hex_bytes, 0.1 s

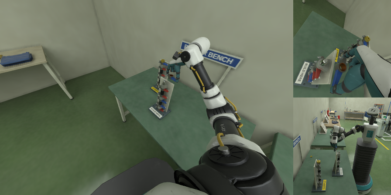R 168 353 531, -1 100 -6, -45 5 89, 58, tips 15 -2 125, 15 97 126, 7 45 62, -10 42 56, -22 42 51. Base. Head -26 44. Camera 702, 1 72 70, 100 -2 0

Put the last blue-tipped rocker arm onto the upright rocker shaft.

8888117E57E47D97358CE800800800800800800800800800800800800800800800800800800800800
